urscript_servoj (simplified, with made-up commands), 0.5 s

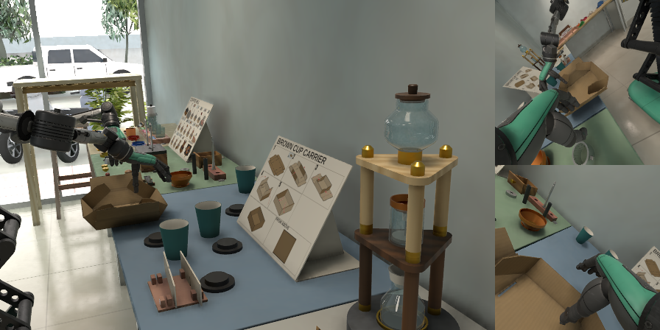R joints 82 29 -99 96 28 -58 80, 572 -15 99, 18 3 -98, 97 17 18, 92, tips 15 -8 124, 21 97 127, 4 102 125, -13 102 122, -27 98 105. L joints 36 46 -22 85 98 -90 -74, 474 243 129, -1 -17 -98, 1 98 -17, 47, tips 15 -26 125, 21 -89 126, 4 -88 126, -13 -90 122, -26 -83 109. Torso joints 267. Base. Camera 337 -1595 557, 34 91 -25, 93 -36 -4
right: servoj([1.4361, 0.5136, -1.7317, 1.6749, 0.4842, -1.0097, 1.3899])
right: rq_move(10)
right: set_thumb([0.015, -0.008, 0.124])
right: set_index([0.021, 0.097, 0.127])
right: set_middle([0.004, 0.102, 0.125])
right: set_ring([-0.013, 0.102, 0.122])
right: set_little([-0.027, 0.098, 0.105])
left: servoj([0.6346, 0.8101, -0.3899, 1.4921, 1.7038, -1.5641, -1.2919])
left: rq_move(130)
left: set_thumb([0.015, -0.026, 0.125])
left: set_index([0.021, -0.089, 0.126])
left: set_middle([0.004, -0.088, 0.126])
left: set_ring([-0.013, -0.090, 0.122])
left: set_little([-0.026, -0.083, 0.109])
set_torso([0.267])
set_base([0.000, 0.000, 0.0000])

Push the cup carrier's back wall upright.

right: rq_move(9)
right: set_index([0.021, 0.101, 0.125])
right: set_little([-0.028, 0.101, 0.104])
left: rq_move(131)
left: set_thumb([0.015, -0.034, 0.124])
left: set_index([0.021, -0.096, 0.125])
left: set_middle([0.004, -0.096, 0.125])
left: set_ring([-0.013, -0.096, 0.122])
left: set_little([-0.027, -0.093, 0.108])
set_base([0.000, 0.000, 0.0003])
